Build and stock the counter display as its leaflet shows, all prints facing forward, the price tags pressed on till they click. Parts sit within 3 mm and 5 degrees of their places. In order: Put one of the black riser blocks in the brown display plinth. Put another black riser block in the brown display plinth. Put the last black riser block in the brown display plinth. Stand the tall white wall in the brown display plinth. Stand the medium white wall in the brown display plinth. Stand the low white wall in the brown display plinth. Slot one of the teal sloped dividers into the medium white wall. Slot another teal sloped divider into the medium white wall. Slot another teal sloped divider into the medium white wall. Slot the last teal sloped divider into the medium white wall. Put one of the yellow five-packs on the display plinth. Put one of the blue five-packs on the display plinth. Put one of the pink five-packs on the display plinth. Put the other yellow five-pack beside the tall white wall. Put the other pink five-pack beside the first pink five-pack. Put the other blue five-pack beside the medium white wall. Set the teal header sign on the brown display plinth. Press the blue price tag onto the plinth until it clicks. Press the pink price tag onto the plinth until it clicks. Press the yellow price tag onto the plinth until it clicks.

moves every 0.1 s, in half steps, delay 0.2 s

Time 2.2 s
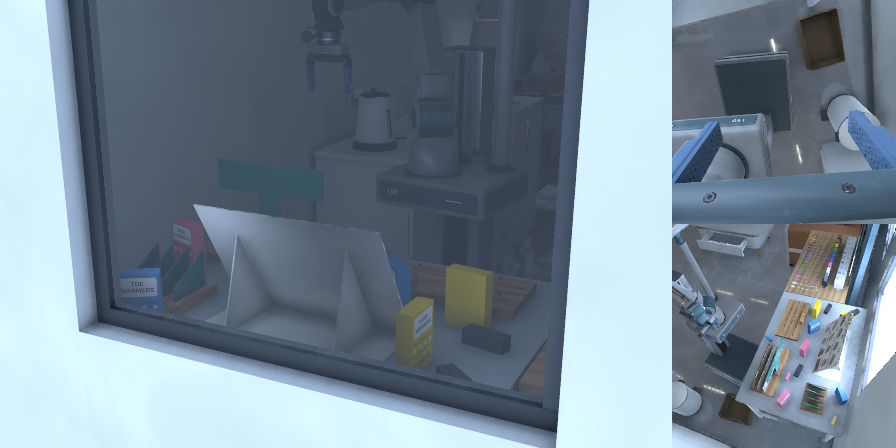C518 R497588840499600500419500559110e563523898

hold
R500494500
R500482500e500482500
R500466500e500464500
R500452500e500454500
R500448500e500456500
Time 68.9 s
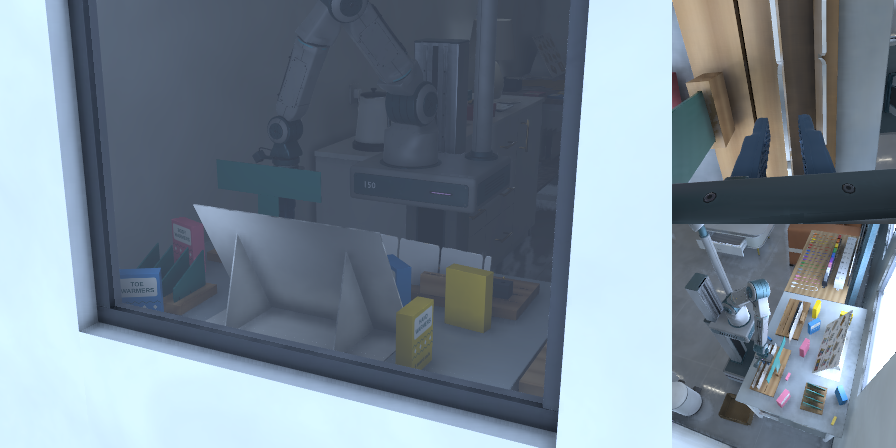C518 R470660774499600500548501588024e507522760

R500536498
R502518500
hold
R500500500
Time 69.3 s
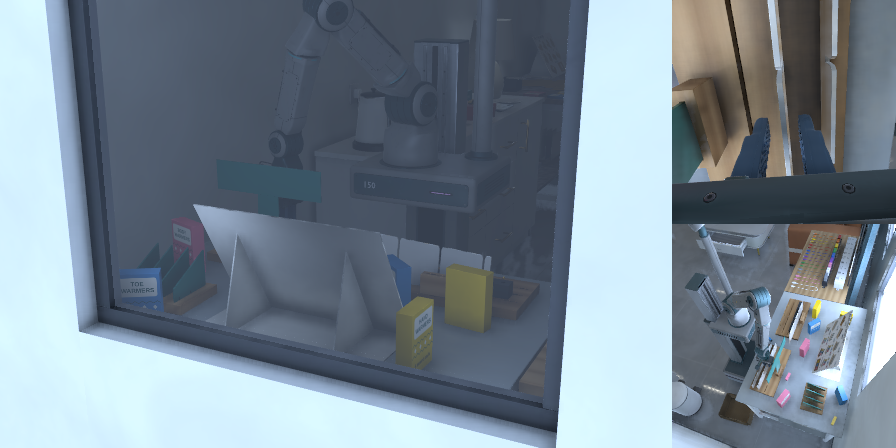C518 R470669774499600500548501588024e499528761

R500500500500500500476
hold
hold
hold
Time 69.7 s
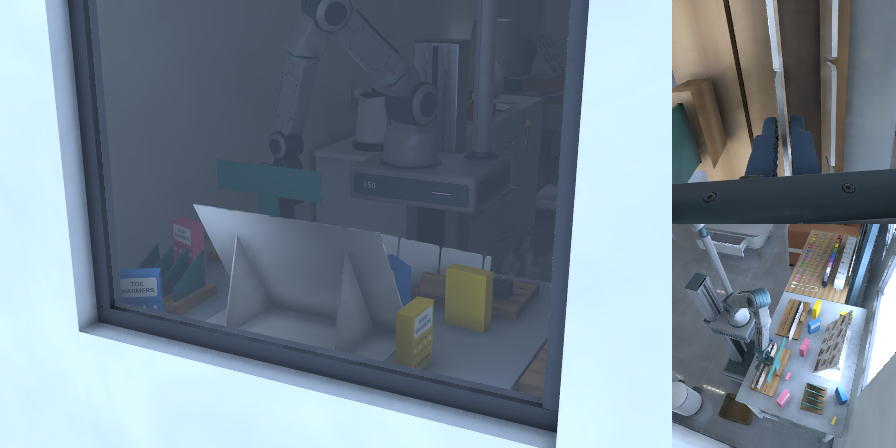C518 R470670774499600500548501588003e498528762

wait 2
R500476500
R500450498
R505420495
R511402488
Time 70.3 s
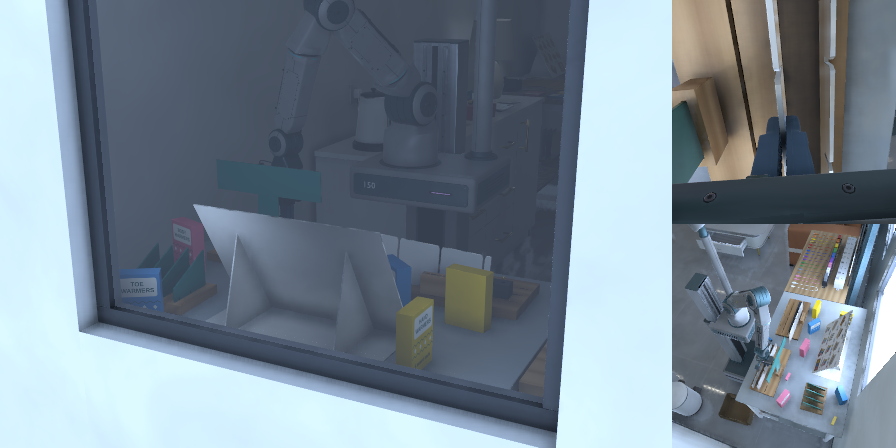C518 R470666774499600500548501588003e500527761

R529396471500500502500
R551402454
R573426436502498502500e629454508
R586452425501498504500e618470505
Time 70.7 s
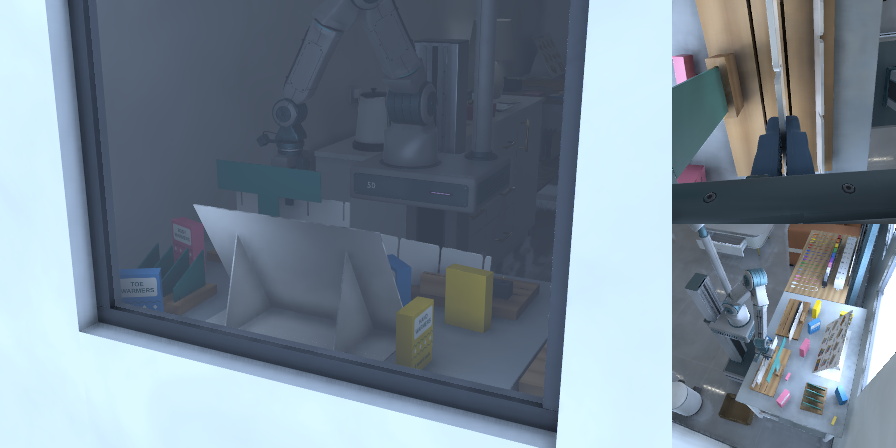C518 R475646770498600499548502588003e519515761

R594478416e602482502
R596494414499500504500e588492499
R600502417e583500495
R603504420499498504500e583504495
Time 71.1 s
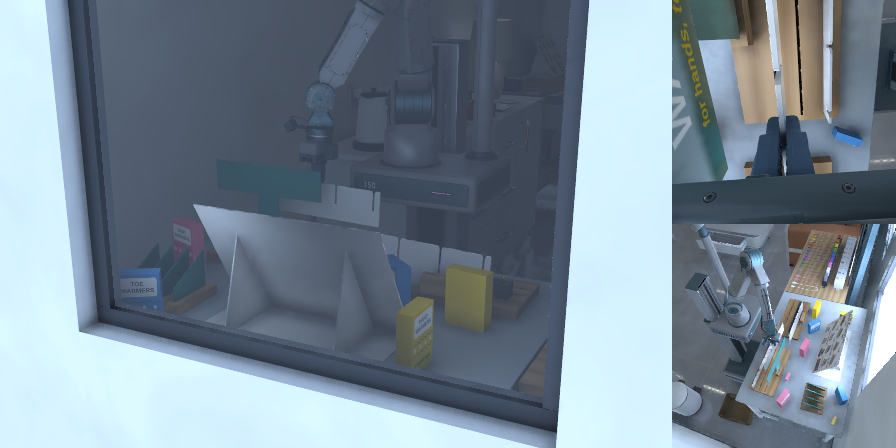C518 R493637753495600500548502588003e544507763

R604504424499498504500e584508498
R607504429e588512501
R611504434500500502500e589516505
R612504438499500504500e590518509
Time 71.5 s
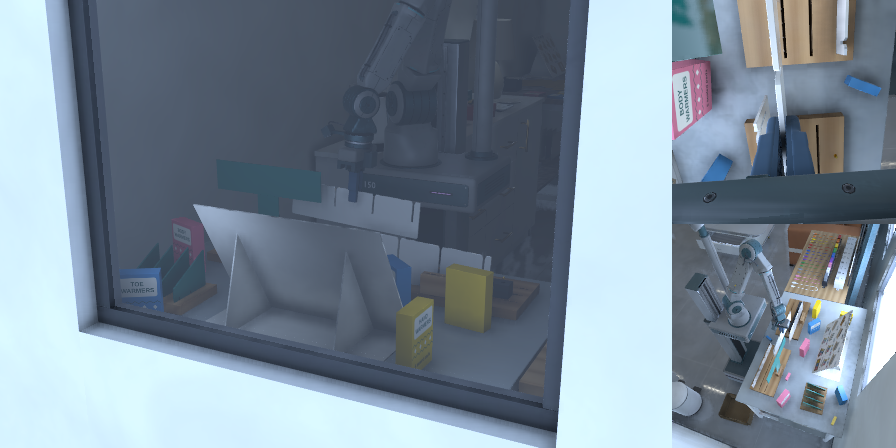C518 R515638736492600499547504588003e563508762

R615504443499498504500
R616506445497498503500
R616514447
R615524451500500502500
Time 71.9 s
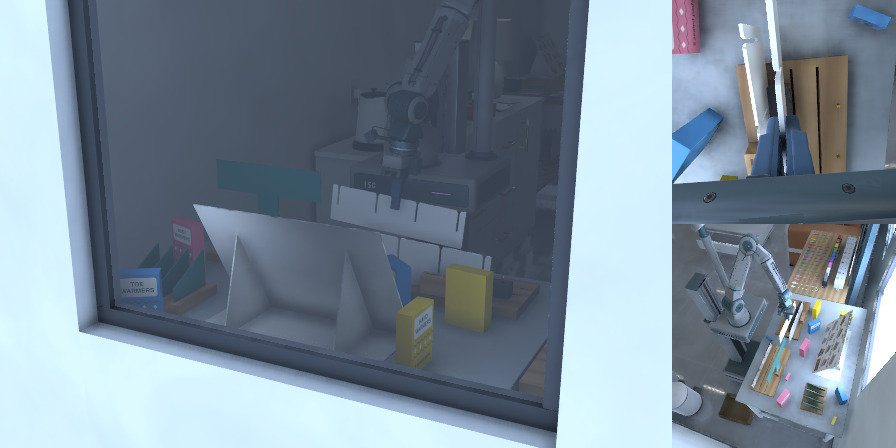C518 R540639723490599499546506588003e583512763

R605546457500500502500
R590564464500500502500
R558572476
R527568487e525548462
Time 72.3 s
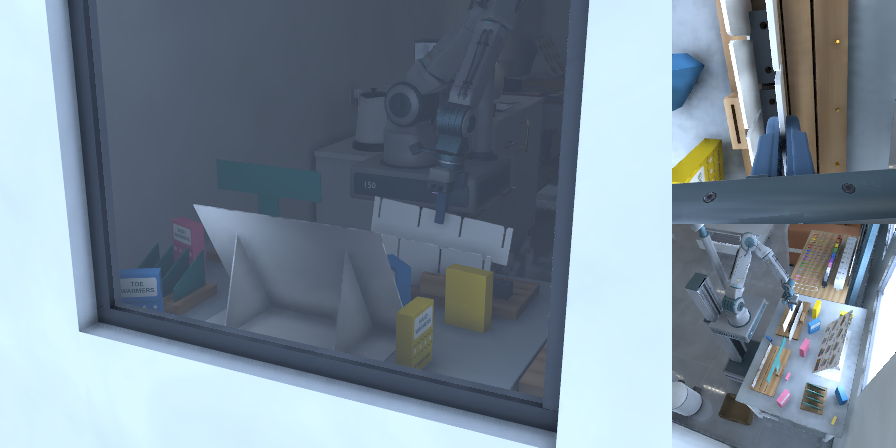C518 R563647713487599498546507588003e600521764

R507542495e509528475
Re502508492
hold
hold
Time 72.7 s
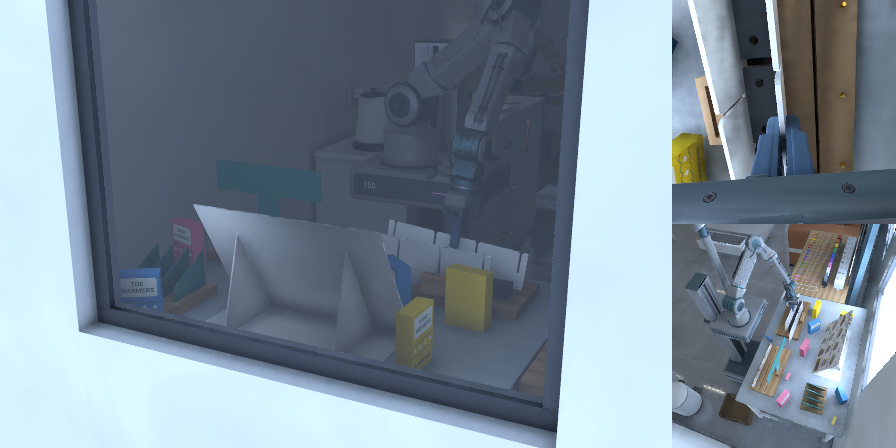C518 R569658711487599498546507588003e606531758

R497508497500500502500
R497516493
R497514495
R498508498
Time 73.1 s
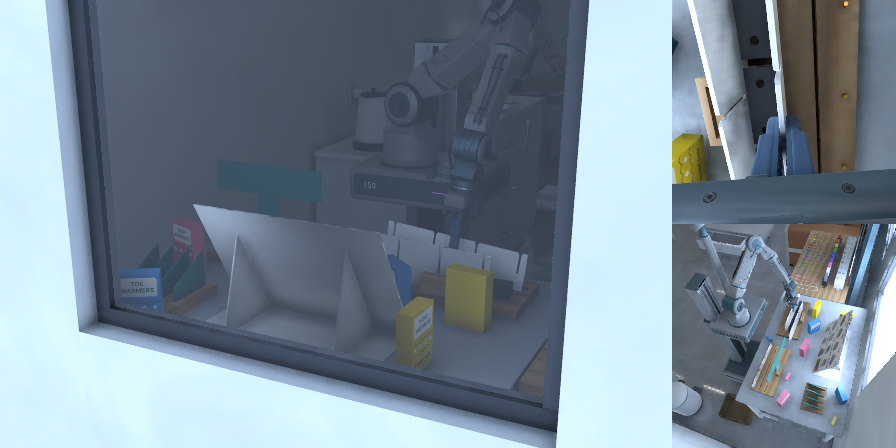C518 R569659711487599498546508588003e606531757

R500504502
R501502504
R501502504502500500500
R500504502504498499500
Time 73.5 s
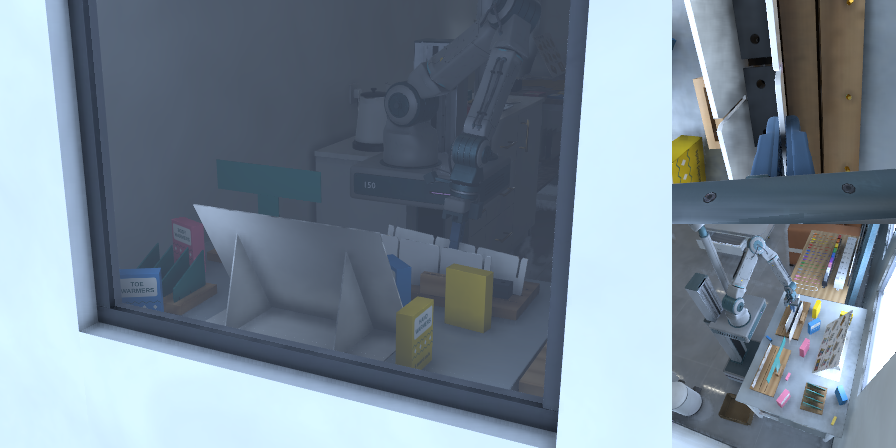C518 R569661710487599498546508588003e606532755

R498508498507498495500
R495512495508498493500
R495516495504498491500
R497518497502500490500
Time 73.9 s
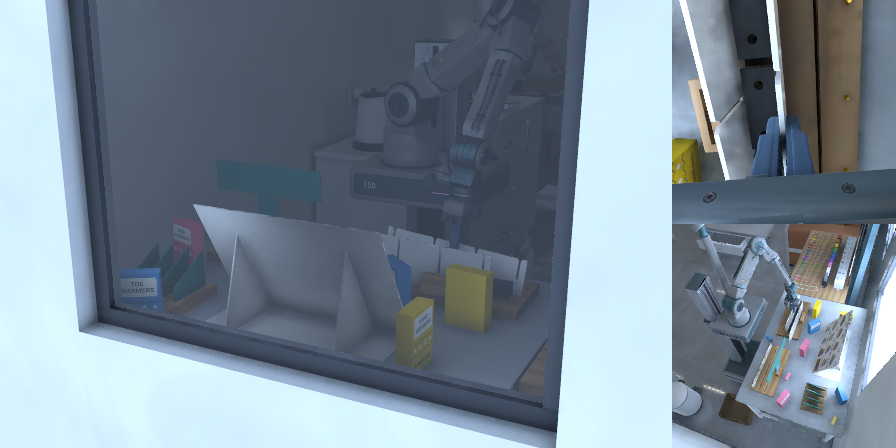C518 R569662710489599501546504589003e605533754

R496518499498500489500
R496516501496500491500
R495514503
R495512503497500495500
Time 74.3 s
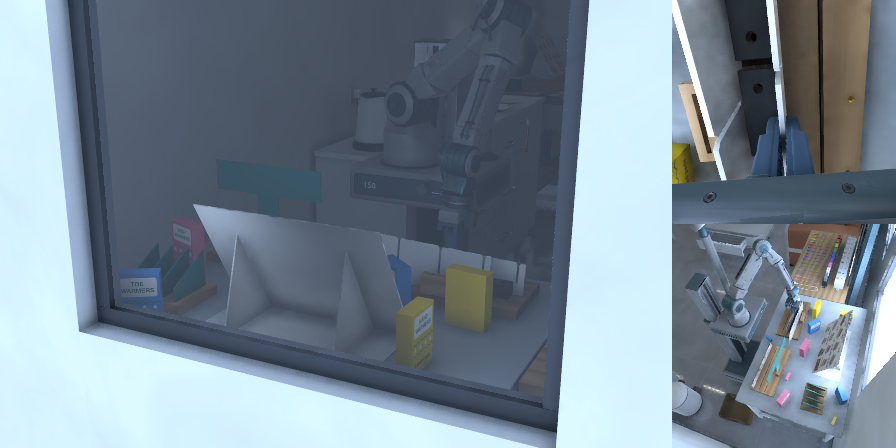C518 R568667709496600501546501589003e599534748

R498508502
hold
hold
R500500502500500500511
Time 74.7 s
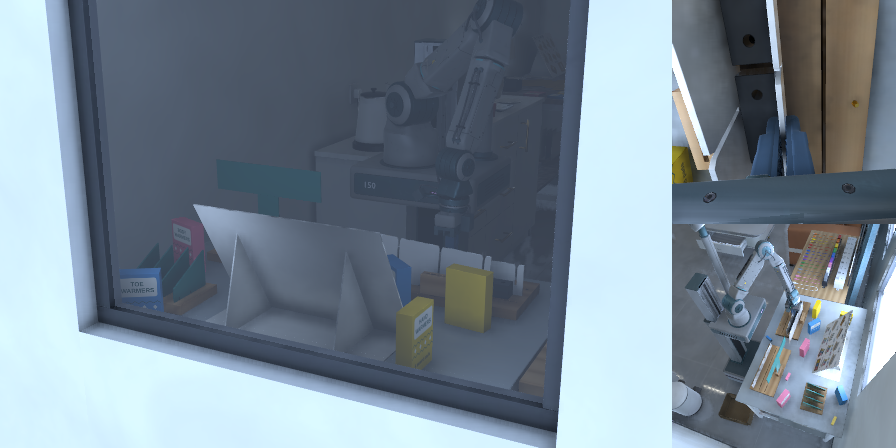C518 R567669710499600499546501589003e594533745

hold
hold
hold
hold
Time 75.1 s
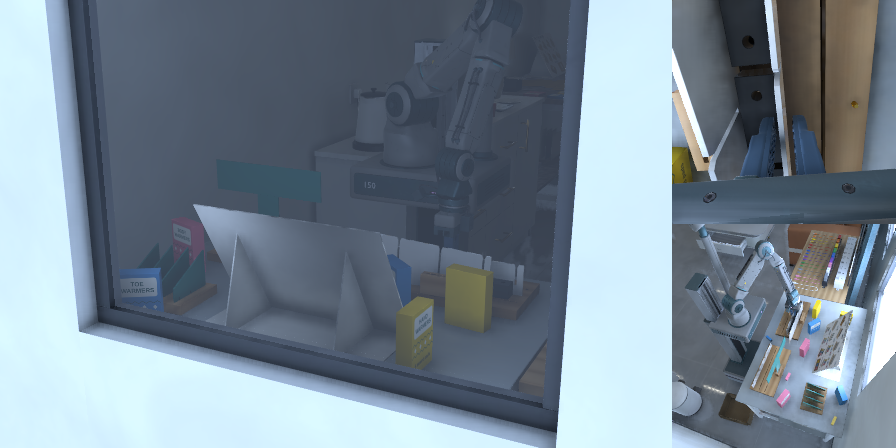C518 R567669710499600499546501589014e594533745

hold
hold
hold
R502500498
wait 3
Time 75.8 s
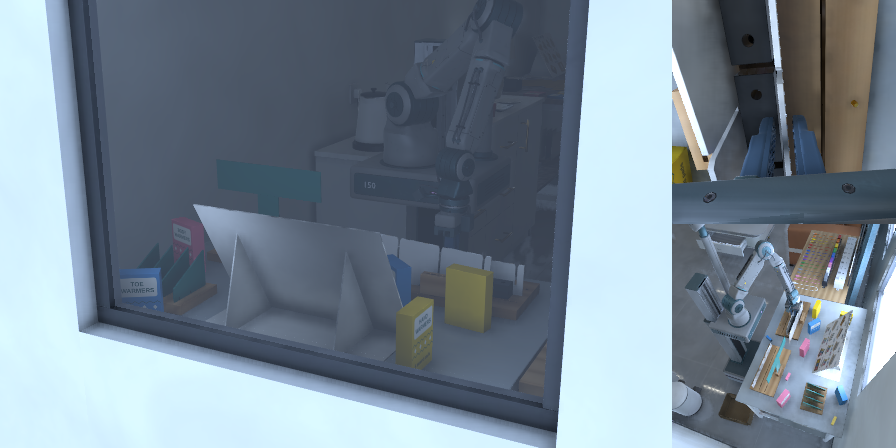C518 R568669710499600499546501589014e594534745

R498478500
R498452502
R489428506500496500500
R475418513500486500500
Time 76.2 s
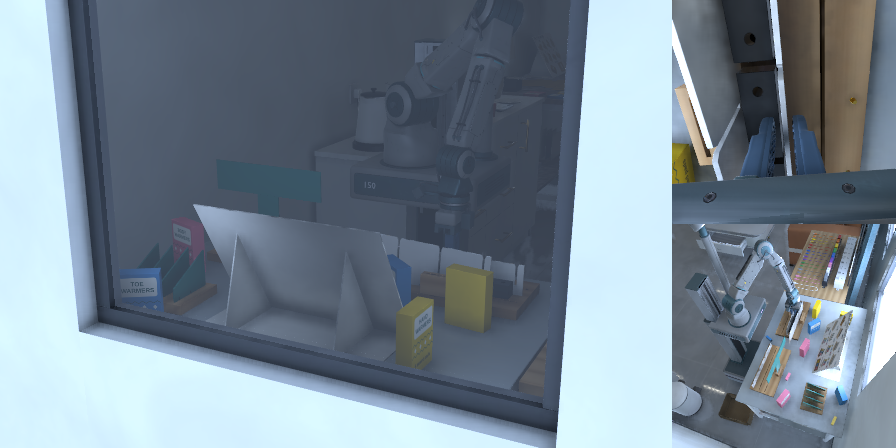C518 R567666709499600499546501589014e594533746

R444424531500466500500
R416438547500448500509
R398454556502434500500
R396466557502426500500
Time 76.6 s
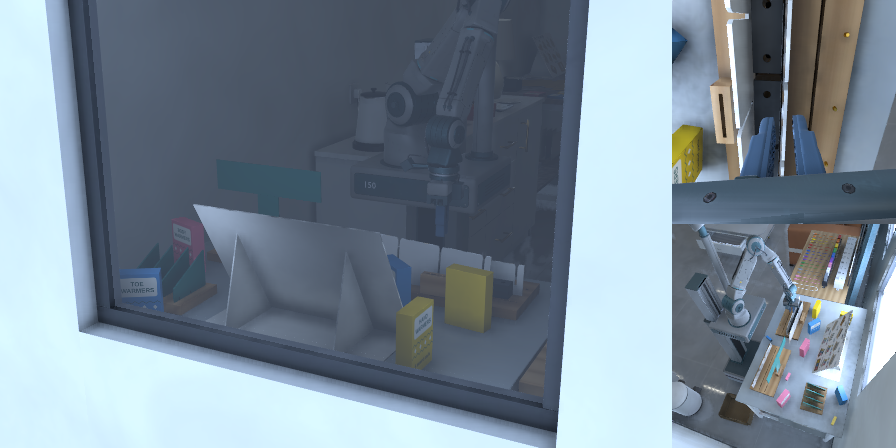C518 R559650714499600499530501595014e589521756

R399476558500424500500
R402480556500424500500
R406482557502422502500
R414484557502422502500
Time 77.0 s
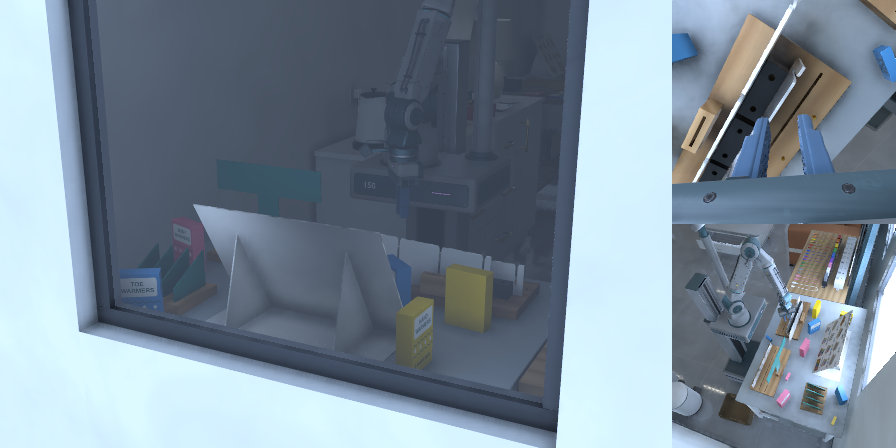C518 R537643726500600498477501597023e568509761

R420484558500422500500
R419484560500422500500e441484536
R421484563500422500500
R427484564502422500500
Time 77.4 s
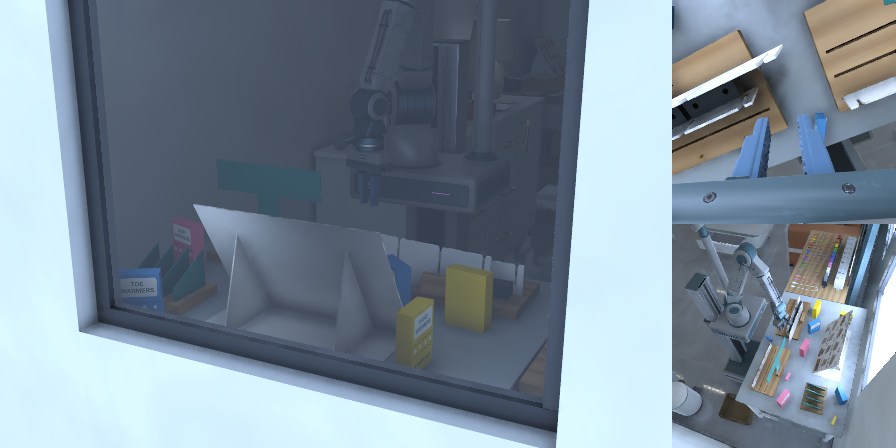C518 R519639739500600498428501569023e551504769

R428484566502422500500
R428484568500422502500
R429486573500422502500
R431490575502422502500
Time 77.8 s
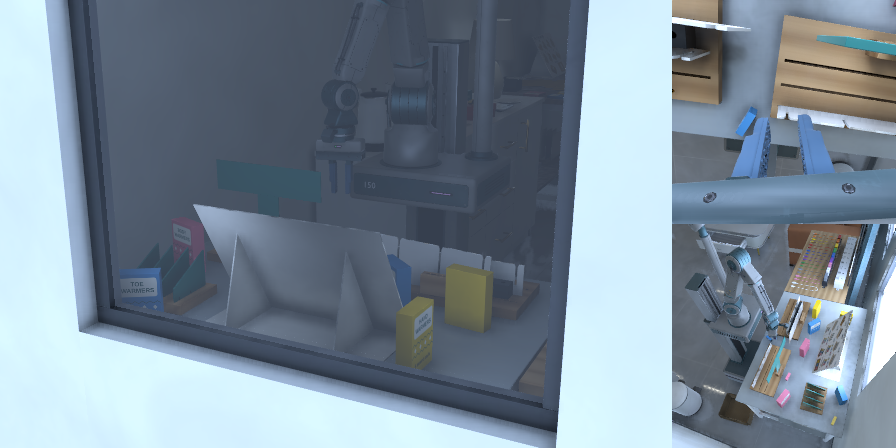C518 R503636753500600499402501519023e540502777

R428502577502422500500
R428518578502422500500
R432548575500424500500
R443576565500424502500
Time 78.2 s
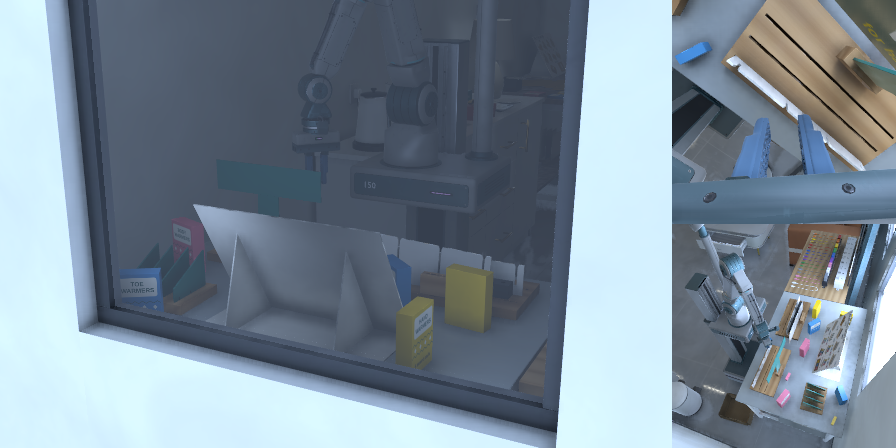C518 R487635769500600499407500462023e532501785

R457600548500430502500
R473608531500438502500
R486596515500458500500
R495574505500478502500
